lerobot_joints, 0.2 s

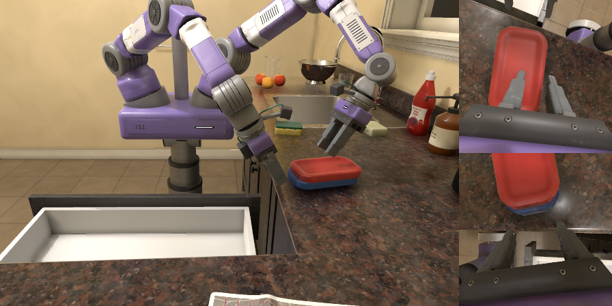R joints -47 74 -20 68 45 46 88, 444 276 949, -9 49 -87, 98 19 0, 70. L joints 48 31 4 90 9 62 51, 384 421 989, 9 -48 -87, -98 -17 0, 36. Torso joints 290. Camera 1123 138 1304, -91 3 -41, 3 100 2
{"right_j1.pos": -46.7, "right_j2.pos": 73.9, "right_j3.pos": -20.3, "right_j4.pos": 68.5, "right_j5.pos": 44.6, "right_j6.pos": 45.7, "right_j7.pos": 87.5, "right_grip.pos": 74, "left_j1.pos": 47.6, "left_j2.pos": 31.1, "left_j3.pos": 4.3, "left_j4.pos": 89.9, "left_j5.pos": 8.8, "left_j6.pos": 62.1, "left_j7.pos": 51.0, "left_grip.pos": 38, "t1.pos": 290.1}

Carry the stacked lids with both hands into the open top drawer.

{"right_j1.pos": -47.4, "right_j2.pos": 74.7, "right_j3.pos": -20.2, "right_j4.pos": 68.4, "right_j5.pos": 45.2, "right_j6.pos": 44.3, "right_j7.pos": 88.8, "right_grip.pos": 74, "left_j1.pos": 48.0, "left_j2.pos": 35.3, "left_j3.pos": 3.4, "left_j4.pos": 79.8, "left_j5.pos": 7.2, "left_j6.pos": 68.0, "left_j7.pos": 49.7, "left_grip.pos": 73, "t1.pos": 290.0}
